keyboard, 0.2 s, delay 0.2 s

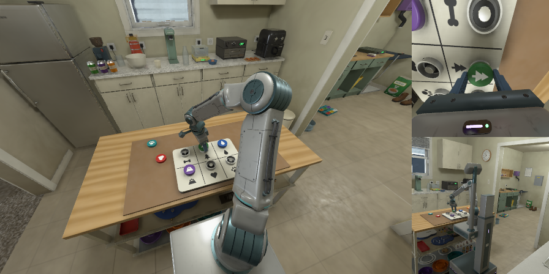R -15 584 543, 18 98 8, -43 1 90, 58. Base. Camera 651, 0 69 72, 100 0 0

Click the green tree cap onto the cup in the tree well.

> d2 f2 w1 k1 j2 x9
